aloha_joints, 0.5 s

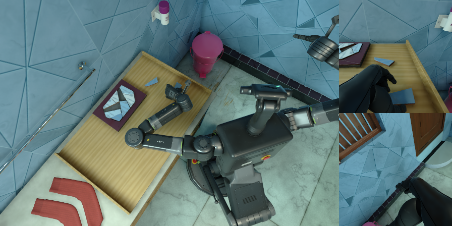R joints 32 135 27 121 -77 98 -16, 384 -378 367, 80 -5 -59, -28 -92 -29, 96, tips 15 -12 123, 21 106 124, 4 106 125, -13 107 122, -28 104 102. L joints 87 65 -74 142 35 -90 136, 490 222 47, 47 -40 -79, -64 -77 0, 34, tips 15 -13 124, 15 -80 125, 7 -44 74, -9 -40 66, -22 -39 59. Torso joints 138. Base. Camera -20 391 1103, 33 -8 -94, -30 -95 -3
[1.510, 1.142, -1.289, 2.476, 0.617, -1.578, 2.367, 0.35, 0.015, -0.013, 0.124, 0.015, -0.080, 0.125, 0.007, -0.044, 0.074, -0.009, -0.040, 0.066, -0.022, -0.039, 0.059, 0.566, 2.353, 0.471, 2.104, -1.349, 1.702, -0.278, 1.00, 0.015, -0.012, 0.123, 0.021, 0.106, 0.124, 0.004, 0.106, 0.125, -0.013, 0.107, 0.122, -0.028, 0.104, 0.102, 0.138, 0.000, 0.000, 0.000]

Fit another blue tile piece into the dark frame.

[1.476, 1.139, -1.310, 2.476, 0.567, -1.571, 2.377, 0.32, 0.015, -0.015, 0.124, 0.015, -0.079, 0.125, 0.007, -0.044, 0.074, -0.010, -0.040, 0.067, -0.021, -0.039, 0.060, 0.566, 2.354, 0.471, 2.104, -1.349, 1.702, -0.278, 1.00, 0.015, -0.012, 0.123, 0.021, 0.106, 0.124, 0.004, 0.106, 0.125, -0.013, 0.107, 0.122, -0.028, 0.104, 0.102, 0.138, 0.000, 0.000, 0.000]
